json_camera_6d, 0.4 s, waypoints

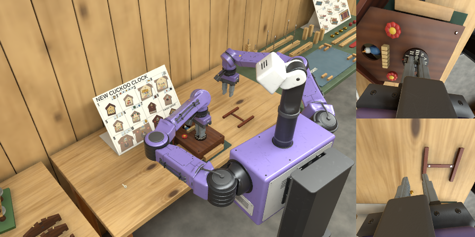R 261 -135 1797, 5 77 64, 80 36 -49, 29. L 105 70 1615, 5 76 65, 66 47 -59, 11. Base. Camera 2031, -5 -77 -64
{"right": {"position": [0.261, -0.135, 1.797], "rotation": [0.604, -0.530, 0.595, 0.796, 0.356, -0.490], "gripper": 0.029}, "left": {"position": [0.105, 0.070, 1.615], "rotation": [0.753, -0.454, 0.475, 0.656, 0.468, -0.593], "gripper": 0.011}, "base": [0.000, 0.000, 0.000]}

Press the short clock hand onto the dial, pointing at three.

{"right": {"position": [0.235, -0.107, 1.797], "rotation": [0.553, -0.552, 0.624, 0.832, 0.322, -0.452], "gripper": 0.029}, "left": {"position": [0.105, 0.071, 1.614], "rotation": [0.754, -0.453, 0.476, 0.655, 0.461, -0.599], "gripper": 0.000}, "base": [0.000, 0.000, 0.000]}
